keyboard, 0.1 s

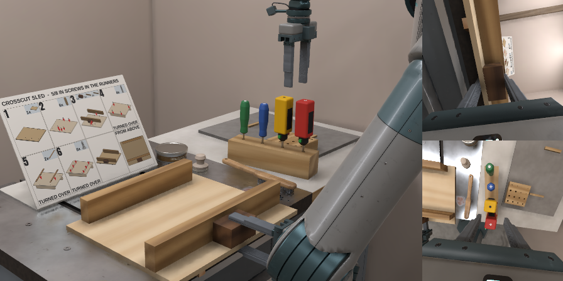R 248 346 1557, 1 100 -1, 66 0 75, 66. L 60 594 1108, -76 0 66, 0 -100 0, 60. Base. Camera 624, 0 32 95, 100 -1 0

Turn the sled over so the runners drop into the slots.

L> z24
